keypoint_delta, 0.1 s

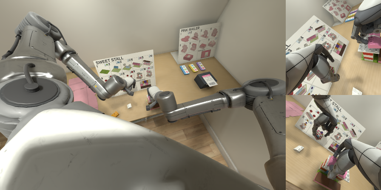R 52 594 301, -3 100 7, -31 -8 95, 16, tips 16 28 122, 18 70 123, 7 49 67, -11 46 60. L -80 600 368, 0 100 -1, -39 -1 -92, 30, tips 13 -19 134, 16 -83 136, 7 -47 80, -11 -44 71. Base. Head 24 61. Camera 722, 0 88 48, 100 0 0

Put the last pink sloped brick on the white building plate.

R501506493491499527503500499t500508498i501494498m500500500r500500500 L500500500499500496502500504t500500500i500500499m500500500r500500500 B500500500 E500500
